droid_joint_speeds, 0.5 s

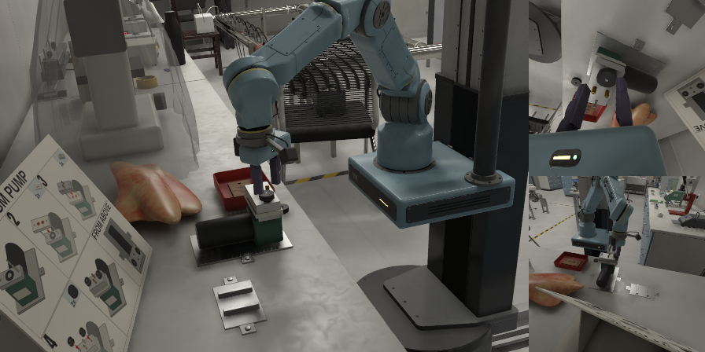R joints -46 42 -18 72 -10 81 59, 549 362 138, -1 0 -100, 81 58 0, 40. Torso joints 398. Camera 754 1292 570, -21 -89 -40, -96 26 -8

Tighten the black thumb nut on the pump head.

[0.26, -0.08, 0.56, 0.09, -0.37, -0.09, -1.87, 0.44, 0.000]
